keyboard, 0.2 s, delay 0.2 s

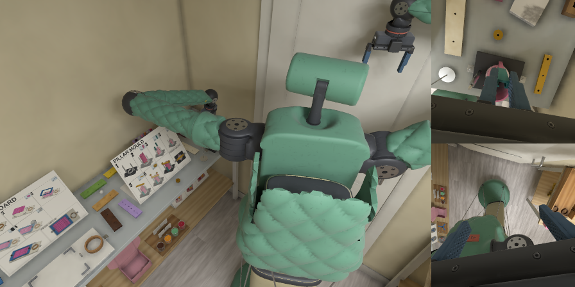R 570 506 899, 0 100 0, 98 0 -21, 110. L -102 1117 1389, -15 98 12, 62 0 79, 18. Base. Camera 1289, -3 69 72, 100 4 0

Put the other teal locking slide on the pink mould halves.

L> x18
